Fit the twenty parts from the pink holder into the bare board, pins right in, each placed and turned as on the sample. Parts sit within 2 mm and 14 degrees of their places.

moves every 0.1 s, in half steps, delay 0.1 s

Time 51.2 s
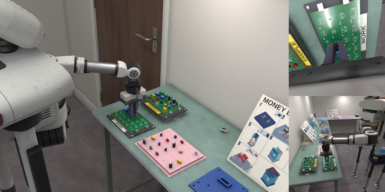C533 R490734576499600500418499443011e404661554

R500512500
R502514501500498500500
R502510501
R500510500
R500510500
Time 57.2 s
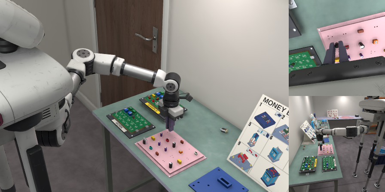C533 R525730549500600501557500418011e437654555

R392498563
R392502565
R392502565
R395506561
R403512556
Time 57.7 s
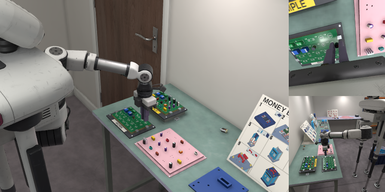C533 R498730565500600500557500418011e410653554

R423520545
R443522535
R466516521
R482510511
R494504505
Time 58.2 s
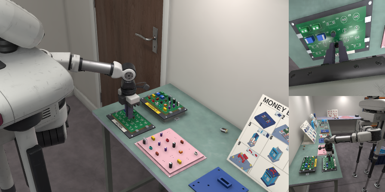C533 R485734572500600500557500418011e400655552

hold
hold
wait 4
R500508500
R500514500
R500514500
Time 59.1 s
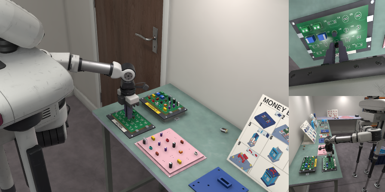C533 R484736572500600500557500418011e400655552

R500510500
R500510500
R500510500
hold
R500502500
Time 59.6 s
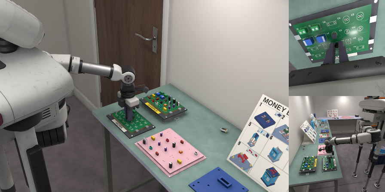C533 R485738573500600500557500418011e400656552

hold
hold
R500502500500500500510
R500502500500500500505
hold
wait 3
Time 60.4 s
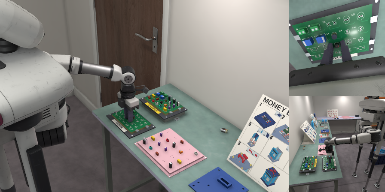C533 R484739572500600500557500418016e400657552

R500494500
R500486500
R503474499
R504464495
R516468482500500500506
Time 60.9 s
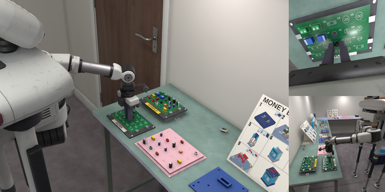C533 R485735572500600500557500418016e400654552

R537484461
R563496440
R578502424e566504517
R585500416
R588500412
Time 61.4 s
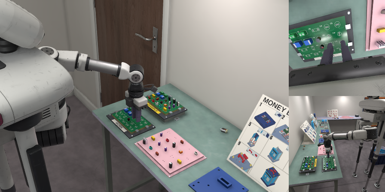C533 R498732559500600500557500418022e413653554

R588500412
R588500412
R588500412500500500500
R588500412
R586502414
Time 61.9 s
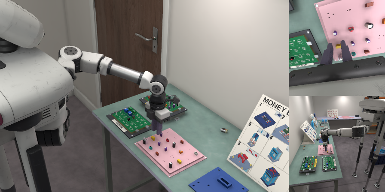C533 R521732537499600500557501418022e438653555

R582504419
R570508430
R555514446
R536516465
R521514481
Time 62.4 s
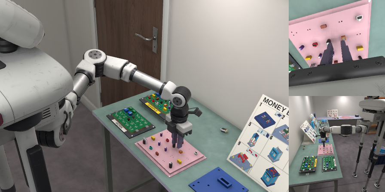C533 R539734519499600500557501418022e458655550

R511508493
hold
R500500500
hold
hold
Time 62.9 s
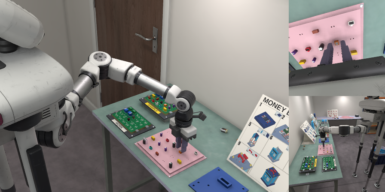C533 R541735518500600500557500418022e459656550

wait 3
R500510500
R500520500
R500522500
R500514500
R500506500
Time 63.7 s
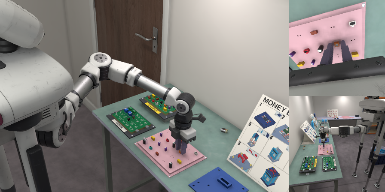C533 R541739518500600500557500418022e459658550

hold
hold
R500500500500500500478
hold
hold
hold
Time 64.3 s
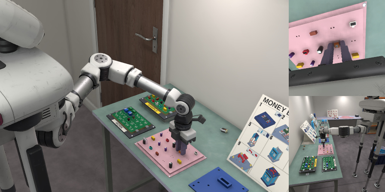C533 R541739518500600500557500418012e459658550

hold
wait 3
R500490500
R499478502
R488464511
R473458525
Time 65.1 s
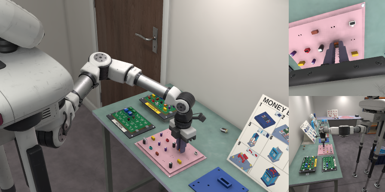C533 R540735518500600500557500418011e458656550

R450464547
R429478566
R417492579e401496521
R413498584e394498517
R411500583e398500510
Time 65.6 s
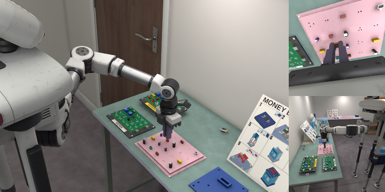C533 R523730535500600500557500418011e436652555

R411500583
R411500583
R413502584
R416506581
R422514574
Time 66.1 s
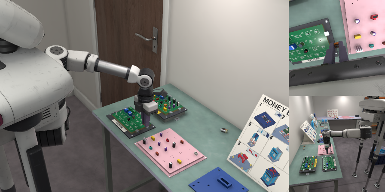C533 R500730556500600500557500418011e412652554

R437518560
R453520544
R473516527
R487512515
hold
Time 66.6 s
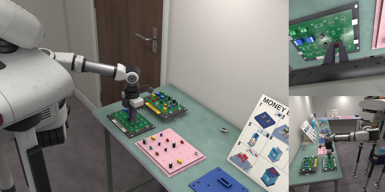C533 R489734566500600500557500418011e403654552

hold
hold
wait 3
R498500499
hold
hold
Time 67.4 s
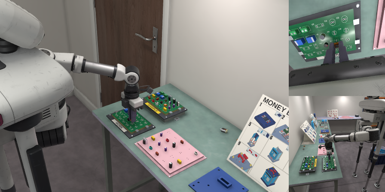C533 R489735566500600500557500418011e403655552

hold
R502506501
R502512501
R500514500
R500512500
R500510500
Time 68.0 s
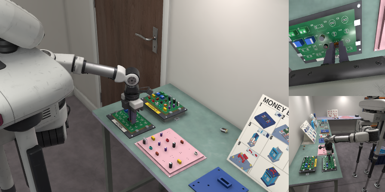C533 R489737566500600500557500418011e403656553

R500510500
hold
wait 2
R499502502500500500510
R499502502500500500505
hold
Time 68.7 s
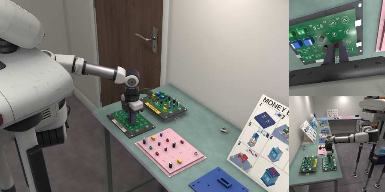C533 R489738566500600500557500418012e403656553

hold
R500494500
R501484498
R501474498
R503466497
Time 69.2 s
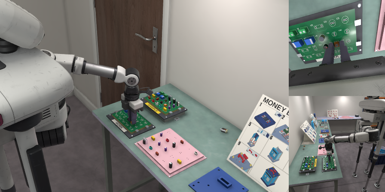C533 R489736566500600500557500418016e403655553

R517470485500500500507
R542484467
R564496451
R580500439
R587500431
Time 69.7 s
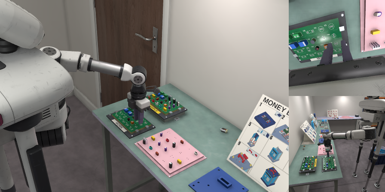C533 R501732557500600500557500418023e413653554

R590500428
R589502429
R586504433e590512501
R572508443e580518498
R556514455e562516496
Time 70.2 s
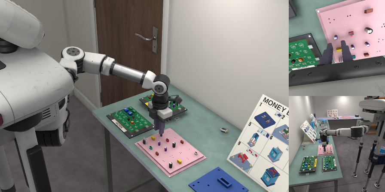C533 R523733540499600500557500418023e436655555

R537516470
R522512484
R508506494
R503504499
hold
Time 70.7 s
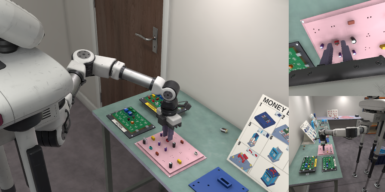C533 R528735536500600500557500418023e442656554

hold
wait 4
R500510500
R500520500
R500520500
R500514500
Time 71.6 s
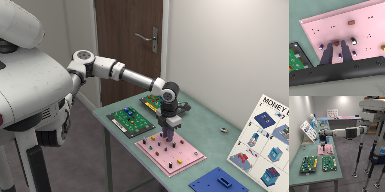C533 R528738536500600500557500418023e443658555

hold
hold
hold
R500500500500500500477
hold
hold
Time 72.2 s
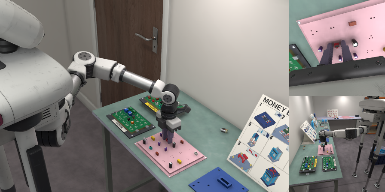C533 R528739536500600500557500418017e443658555

hold
hold
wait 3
R500490500
R497478503
R486464512
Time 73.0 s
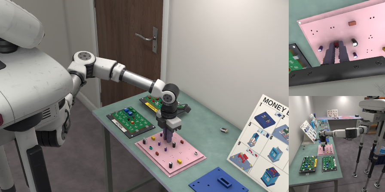C533 R528737536500600500557500418012e442657555

R468458523
R438464545
R412478567
R395492580
R390498583
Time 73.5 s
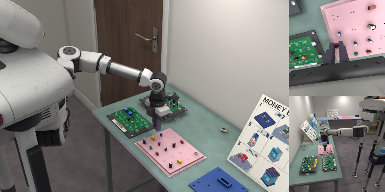C533 R511730549500600500557500418012e423652555

R388500582
R388502582
R393508580
R401514574
R420518561
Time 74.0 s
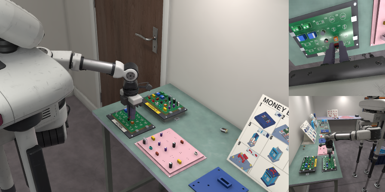C533 R483731569500600500557500418012e397653550

R441520547
R466518527
R483512514
R494504505
hold
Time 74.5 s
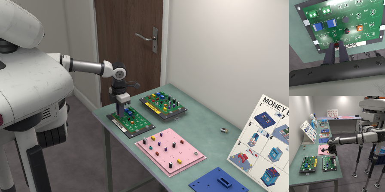C533 R474735576500600500557500418012e391655548

hold
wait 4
R500506500
R500512500
R500514500
R500512500
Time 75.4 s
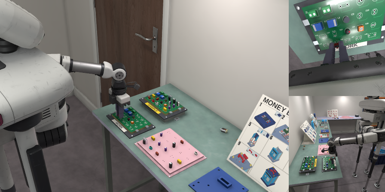C533 R474736576500600500557500418012e391656549

R500510500
R500510500
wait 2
R500502500
hold
R500502500500500500510
R500502500500500500505
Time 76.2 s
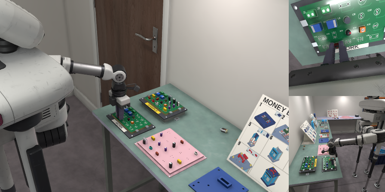C533 R474738575500600500557500418012e391656549

hold
hold
hold
hold
R500498500
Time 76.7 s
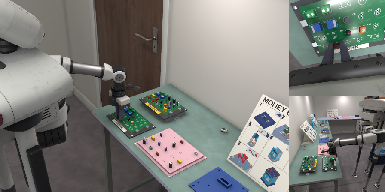C533 R474738575500600500557500418017e391657549

R500490500
R501480498
R503470497
R511468493500500500506
R535476475
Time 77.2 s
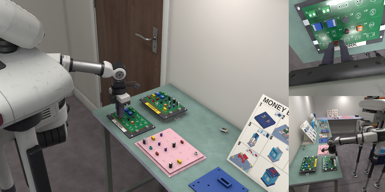C533 R475733575500600500557500418017e392654548

R563490453
R588500433
R602502423e584504526
R610500417e599506525
R612500416e605506520
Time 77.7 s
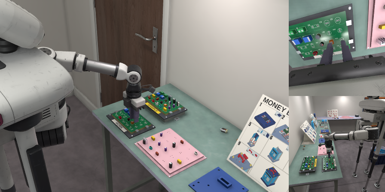C533 R497732559500600500557500418023e409653554

R612500418
R610500417
R610500417
R610500415
R612500418
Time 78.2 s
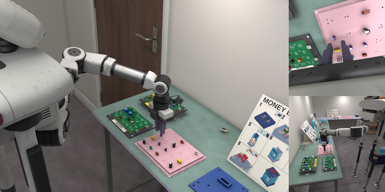C533 R526732537499600500557501418023e439654555

R610500417
R606500422
R598504428
R579510441
R558516455
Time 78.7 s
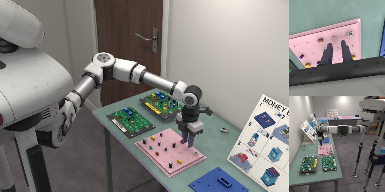C533 R551733519499600500557501418023e467657546

R535516475
R516510488
R505504497
hold
hold
hold
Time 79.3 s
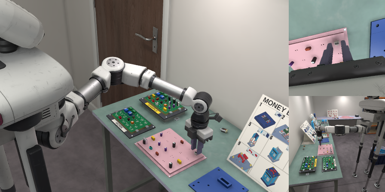C533 R556735515500600500557501418023e472659543

R500500500
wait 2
R500512500
R500522500
R500522500
R500512500
R500504500
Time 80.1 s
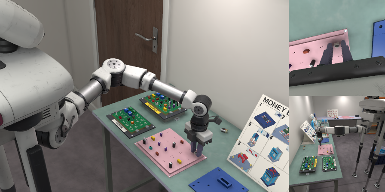C533 R556739515500600500557501418023e473661544

hold
R500500500500500500477
hold
R500500500
hold
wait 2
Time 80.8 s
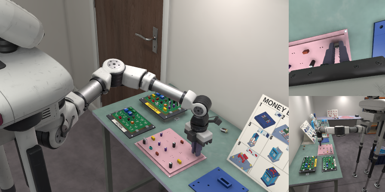C533 R556739515500600500557500418012e473661544

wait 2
R500490500
R497480501500502500500
R487464508500514500500
R471458520500534500500
R446464540500564500500
R422478555499590502500
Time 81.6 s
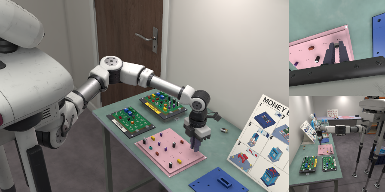C533 R552732518500600501543500410012e466657547

R408492567499606502500
R403498570499614502500
R401500569500616500500
R401500569500616500500
R403500570499616502500
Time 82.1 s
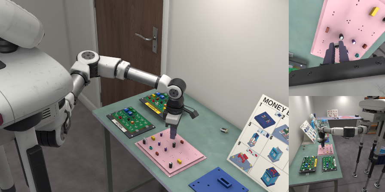C533 R528730535500600500451500413012e438657555

R403502570499618502500
R403502570499618502500
R403500570500618500500
R403500570500616500500
R403502568500616500500
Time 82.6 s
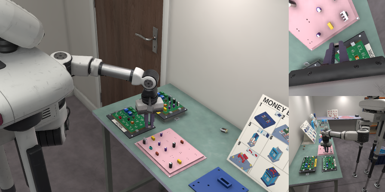C533 R503730552500600500400500497012e411660555

R406508565499612502500
R414512561502604501500
R429518551502584501500
R448520538500562500500
R470516522499538502500
